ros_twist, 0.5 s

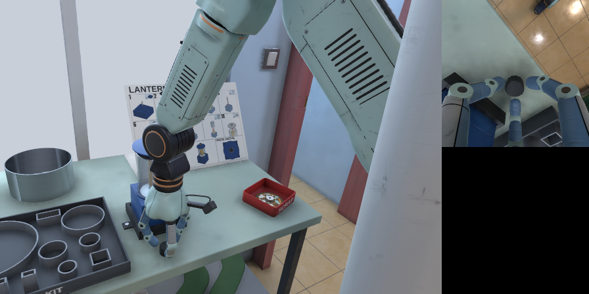R 379 186 28, -1 0 -100, -38 92 0, 36, tips 0 -26 146, 22 13 146, -22 13 147. Camera -107 358 503, 79 -46 -41, -46 -88 10

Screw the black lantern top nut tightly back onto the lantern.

twist: {linear: {x: 0.000, y: -0.001, z: -0.010}, angular: {x: 0.00, y: 0.00, z: 0.00}}
gripper: {position: 0.012}
thumb: {thumb_x: 0.000, thumb_y: 0.008, thumb_z: 0.000}
index: {index_x: -0.006, index_y: -0.004, index_z: 0.000}
middle: {middle_x: 0.011, middle_y: -0.004, middle_z: -0.001}
